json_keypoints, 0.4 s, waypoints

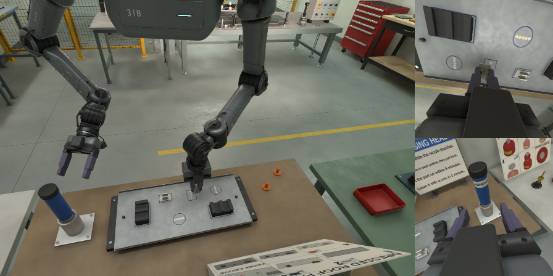R 283 -294 181, 89 -11 -45, -12 -99 0, 72. L 255 103 78, 0 1 -100, 19 -98 -1, 17. Base. Camera 751 101 758, -75 5 -66, 2 100 5
{"right": {"points": [176.6, -281.0, 235.6, 288.4, -248.1, 181.3, 277.2, -339.8, 181.3]}, "left": {"points": [254.3, 102.6, 197.7, 258.3, 85.3, 77.5, 251.1, 121.6, 77.8]}, "base": [0.0, 0.0, 0.000]}

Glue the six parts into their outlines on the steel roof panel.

{"right": {"points": [176.5, -280.9, 235.5, 288.3, -247.9, 181.2, 277.2, -339.6, 181.2]}, "left": {"points": [252.8, 85.8, 178.1, 254.8, 76.1, 58.1, 250.6, 95.6, 58.2]}}
